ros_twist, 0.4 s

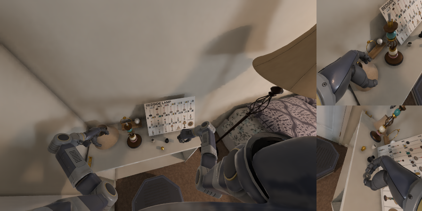R 366 -279 75, 0 0 -100, 34 94 0, 21, tips 15 28 124, 24 64 125, 6 64 125, -10 42 56, -22 42 51. L 453 270 212, -9 -19 -98, -90 43 0, 64, tips 15 -7 125, 24 -87 126, 6 -86 125, -10 -40 66, -21 -39 60. Base. Camera 108 -18 882, 62 -15 -77, -23 -97 0

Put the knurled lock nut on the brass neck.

right_twist: {linear: {x: 0.001, y: 0.001, z: 0.026}, angular: {x: 0.00, y: 0.00, z: 0.00}}
right_gripper: {position: 0.006}
right_thumb: {thumb_x: 0.000, thumb_y: 0.000, thumb_z: 0.000}
right_index: {index_x: 0.000, index_y: 0.000, index_z: 0.000}
right_middle: {middle_x: 0.000, middle_y: 0.000, middle_z: 0.000}
right_ring: {ring_x: 0.000, ring_y: 0.000, ring_z: 0.000}
right_little: {little_x: 0.000, little_y: 0.000, little_z: 0.000}
left_twist: {linear: {x: 0.000, y: 0.001, z: 0.024}, angular: {x: 0.00, y: 0.00, z: 0.00}}
left_gripper: {position: 0.064}
left_thumb: {thumb_x: 0.000, thumb_y: 0.000, thumb_z: 0.000}
left_index: {index_x: 0.000, index_y: 0.000, index_z: 0.000}
left_middle: {middle_x: 0.000, middle_y: 0.000, middle_z: 0.000}
left_ring: {ring_x: 0.000, ring_y: 0.000, ring_z: 0.000}
left_little: {little_x: 0.000, little_y: 0.000, little_z: 0.000}
cmd_vel: {linear: {x: 0.000, y: 0.000}, angular: {z: 0.000}}
